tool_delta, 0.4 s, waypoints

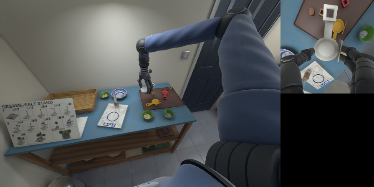R 39 509 668, 5 100 -2, 64 -5 -77, 76, tips 0 -50 176, 15 49 178, -15 48 178. Base. Head -22 40. Camera 702, 0 65 76, 100 0 0

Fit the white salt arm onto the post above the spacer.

R389430438500501534485t500530494i500475496m500476496 B500500500
